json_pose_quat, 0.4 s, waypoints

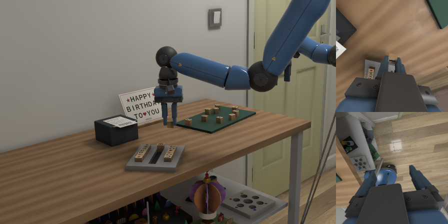R 549 -291 98, 0 0 -100, 0 -100 0, 94. L 499 457 84, 0 -1 -100, -74 -67 1, 21. Base. Camera -537 1363 505, 73 -63 -27, -66 -75 -4
{"right": {"position": [0.549, -0.291, 0.098], "rotation": [0.000, -1.000, 0.000, 0.000], "gripper": 0.094}, "left": {"position": [0.499, 0.457, 0.084], "rotation": [0.004, 0.914, -0.406, -0.001], "gripper": 0.021}, "base": [0.000, 0.000, 0.000]}

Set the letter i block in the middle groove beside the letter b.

{"left": {"position": [0.454, 0.540, 0.072], "rotation": [0.001, 0.899, -0.438, 0.001], "gripper": 0.000}}
